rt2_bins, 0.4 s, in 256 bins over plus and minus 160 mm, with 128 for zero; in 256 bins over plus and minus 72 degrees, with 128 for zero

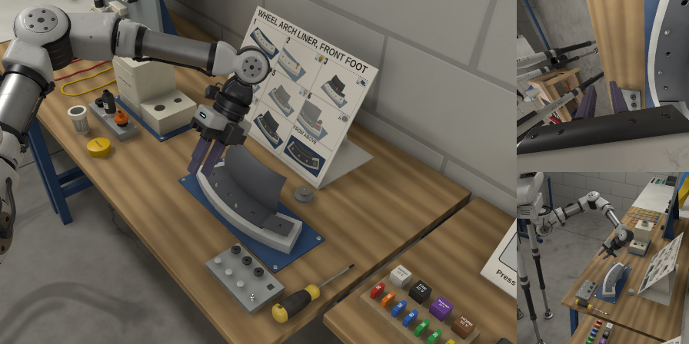R 620 -142 162, -53 23 -82, 75 -32 -58, 25. Base. Camera 1 -598 814, 67 35 -66, 46 -89 0

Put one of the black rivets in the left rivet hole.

0 115 103 105 103 117 90 196 128 128 128
